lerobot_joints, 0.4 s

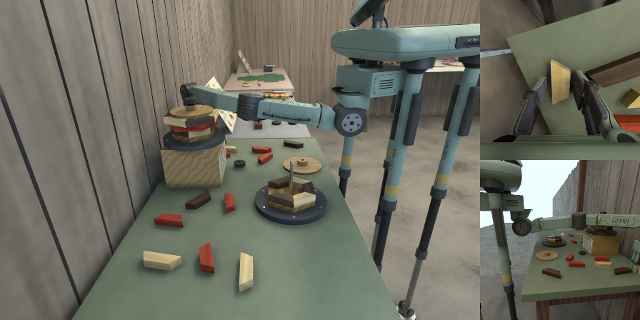R joints 19 98 95 46 81 92 60, 738 -462 24, 0 -1 -100, -82 57 -1, 47. Torso joints 607. Base. Camera 882 895 531, -24 -88 -42, -96 28 -4
{"j1.pos": 19.2, "j2.pos": 97.7, "j3.pos": 94.6, "j4.pos": 45.6, "j5.pos": 81.3, "j6.pos": 91.7, "j7.pos": 60.2, "grip.pos": 39, "t1.pos": 607.1, "forward.pos": 0.0, "left.pos": 0.0, "turn_left.pos": 0.0}

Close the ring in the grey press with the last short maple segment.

{"j1.pos": 19.2, "j2.pos": 97.7, "j3.pos": 94.6, "j4.pos": 45.8, "j5.pos": 81.3, "j6.pos": 91.7, "j7.pos": 60.1, "grip.pos": 18, "t1.pos": 607.1, "forward.pos": -0.1, "left.pos": 0.0, "turn_left.pos": 0.0}
